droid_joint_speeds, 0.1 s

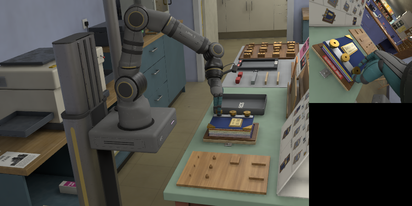R joints 3 5 21 122 -42 67 121, 397 -5 76, 0 1 -100, 15 -99 -1, 17, tips 13 19 104, 13 60 105, 5 37 62. Torso joints 504. Base. Camera 635 -1274 588, -34 88 -34, 94 32 -10

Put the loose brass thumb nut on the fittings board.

[0.00, 0.62, -0.24, -0.87, 0.76, 0.89, 1.14, 0.78, 0.000, 0.000, 0.000, 0.000, 0.000, 0.000, 0.000, 0.000, 0.000, 0.000, 0.000, 0.000, 0.00]
